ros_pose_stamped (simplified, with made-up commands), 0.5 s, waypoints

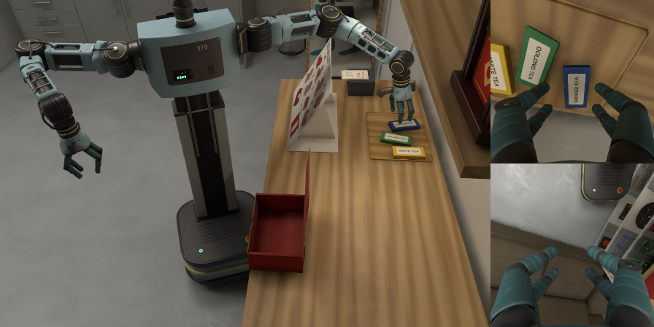R 331 -392 204, 9 8 -99, 0 100 9, 41, tips 18 -28 131, 19 29 131, -19 29 131, -19 -28 131. L 226 747 80, 3 16 -99, -99 16 0, 64, tips 19 40 131, 19 -40 131, -19 -39 131, -19 39 131. Base. Camera 1394 -68 1033, -74 12 -66, 23 97 -8
right_pose: {position: {x: 0.3312, y: -0.3920, z: 0.2037}, orientation: {x: 0.001, y: 0.998, z: 0.043, w: 0.045}}
right_gripper: {position: 0.0410}
right_thumb: {thumb_x: 0.0185, thumb_y: -0.0283, thumb_z: 0.1308}
right_index: {index_x: 0.0186, index_y: 0.0289, index_z: 0.1306}
right_middle: {middle_x: -0.0186, middle_y: 0.0286, middle_z: 0.1309}
right_ring: {ring_x: -0.0186, ring_y: -0.0284, ring_z: 0.1311}
left_pose: {position: {x: 0.2258, y: 0.7472, z: 0.0797}, orientation: {x: -0.647, y: 0.759, z: 0.051, w: 0.063}}
left_gripper: {position: 0.0637}
left_thumb: {thumb_x: 0.0186, thumb_y: 0.0397, thumb_z: 0.1309}
left_index: {index_x: 0.0186, index_y: -0.0402, index_z: 0.1308}
left_middle: {middle_x: -0.0186, middle_y: -0.0388, middle_z: 0.1308}
left_ring: {ring_x: -0.0186, ring_y: 0.0392, ring_z: 0.1310}
base: {forward: 0.0000, left: 0.0000, turn_left: 0.000}

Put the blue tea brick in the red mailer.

right_pose: {position: {x: 0.3317, y: -0.3920, z: 0.2035}, orientation: {x: 0.001, y: 0.998, z: 0.043, w: 0.045}}
right_gripper: {position: 0.0408}
right_thumb: {thumb_x: 0.0185, thumb_y: -0.0280, thumb_z: 0.1310}
right_index: {index_x: 0.0186, index_y: 0.0290, index_z: 0.1306}
right_middle: {middle_x: -0.0186, middle_y: 0.0288, middle_z: 0.1308}
right_ring: {ring_x: -0.0186, ring_y: -0.0285, ring_z: 0.1312}
left_pose: {position: {x: 0.2193, y: 0.7602, z: 0.0216}, orientation: {x: -0.652, y: 0.753, z: 0.056, w: 0.067}}
left_index: {index_x: 0.0186, index_y: -0.0399, index_z: 0.1308}
left_ring: {ring_x: -0.0186, ring_y: 0.0392, ring_z: 0.1311}
base: {forward: 0.0000, left: 0.0001, turn_left: 0.000}
